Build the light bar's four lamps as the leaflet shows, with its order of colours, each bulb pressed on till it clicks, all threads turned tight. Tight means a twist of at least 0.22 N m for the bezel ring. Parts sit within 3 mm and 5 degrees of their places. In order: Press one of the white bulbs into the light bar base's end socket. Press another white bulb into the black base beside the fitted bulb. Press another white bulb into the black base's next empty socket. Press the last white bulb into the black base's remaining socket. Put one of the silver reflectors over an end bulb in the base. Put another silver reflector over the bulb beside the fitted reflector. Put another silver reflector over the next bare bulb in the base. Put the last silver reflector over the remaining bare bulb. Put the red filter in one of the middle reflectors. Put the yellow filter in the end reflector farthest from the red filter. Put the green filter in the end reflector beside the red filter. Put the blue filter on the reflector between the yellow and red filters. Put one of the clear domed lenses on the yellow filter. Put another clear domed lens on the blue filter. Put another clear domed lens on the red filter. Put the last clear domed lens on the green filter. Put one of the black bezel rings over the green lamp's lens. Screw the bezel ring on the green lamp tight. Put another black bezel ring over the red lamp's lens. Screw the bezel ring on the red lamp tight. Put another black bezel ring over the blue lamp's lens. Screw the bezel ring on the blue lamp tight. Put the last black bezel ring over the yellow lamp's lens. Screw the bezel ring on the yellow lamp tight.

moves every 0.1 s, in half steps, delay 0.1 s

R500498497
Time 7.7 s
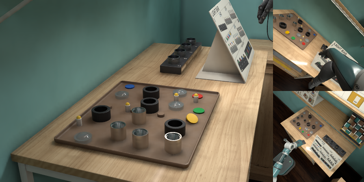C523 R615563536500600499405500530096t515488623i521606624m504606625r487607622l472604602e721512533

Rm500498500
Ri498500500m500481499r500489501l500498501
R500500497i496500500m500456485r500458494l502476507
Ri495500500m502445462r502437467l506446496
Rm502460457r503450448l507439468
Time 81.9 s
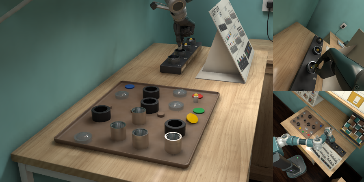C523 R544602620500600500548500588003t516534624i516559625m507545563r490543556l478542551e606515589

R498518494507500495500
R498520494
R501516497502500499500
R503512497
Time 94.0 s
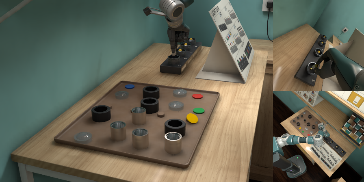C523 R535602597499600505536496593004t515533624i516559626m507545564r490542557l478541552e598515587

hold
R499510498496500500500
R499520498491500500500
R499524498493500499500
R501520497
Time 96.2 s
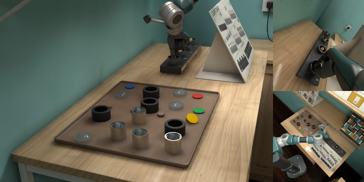C523 R536611597500600501537499593002t517535624i517558626m507545563r490542557l478541552e595518586

R499530498t503532484i506466481
R501526497i507467482
R500518496
R501510497e505506502
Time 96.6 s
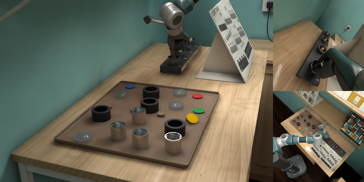C523 R535611597500600501536499593001t515535624i516558625m507545563r490543556l478541551e594518586

R501500497e508504503
R501492497e508502503
R501492497
hold
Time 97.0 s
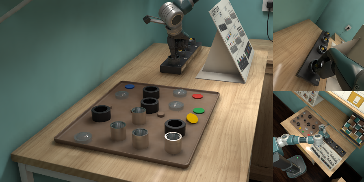C523 R535611597501600501536499593002t515535624i516558625m507545563r490543556l478541551e596518586

hold
R501498497t502517494i503482493
R501502497t499500500i500499500
Rt500499500i500501500
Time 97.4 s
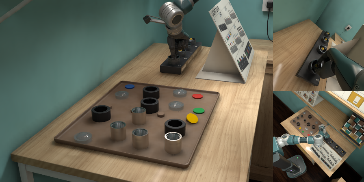C523 R535611597500600501536499593002t515534624i516558626m507545563r490543556l478541551e596518587

Rt500498500i500502500
R501500497t500497500i500503500
R501494497t500496500i499504500
R501480497t500489500i499511500m500499504r500498503l500499503
R501466497t500486500i499515499r500499503
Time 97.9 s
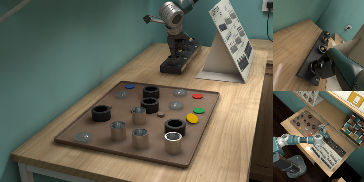C523 R535610597500600500536500593003t515534624i516559625m507545563r490543556l478541551e597518587

R503460497t500486500i499515499m500499508r500498506l501498506
R503468497t500493501i500505500l501499504
R501480497t500501501i500498501m499500506l501500502
Rt500504501r500500502l500500502
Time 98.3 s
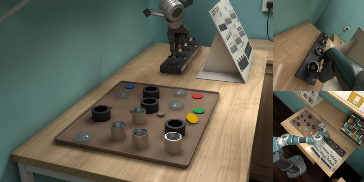C523 R536603597500600500536500593023t515520624i515573625m507543571r490541562l478539557e599515587

Rt500504500r500500502
Rm500500501r500500502
Rr500500502l500500501
Rt500497501i500504501m500500505
Rt500485502i500516502m499504521
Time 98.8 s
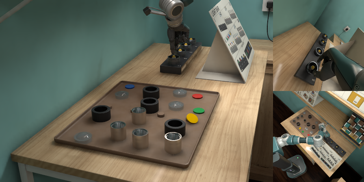C523 R535603597500600500536500593018t515524624i515570626m506543574r490541565l478539559e599515587

Rt500473501i503526501m498525543l501500501
Rt500470498i507528498m498549544
Rt500478496i506519496m500557527
Ri506509497m502536507
